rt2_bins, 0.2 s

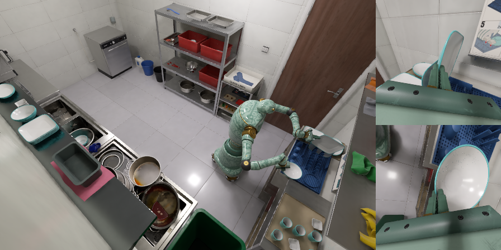R 479 -350 986, 35 19 -92, 85 34 40, 2. L 698 126 1060, 93 35 -11, 33 -92 -21, 3. Base. Camera 98 -1433 2499, -31 56 -76, 87 49 1

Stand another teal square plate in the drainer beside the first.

0 128 128 128 128 128 128 255 130 131 110 125 114 127 255 128 128 128
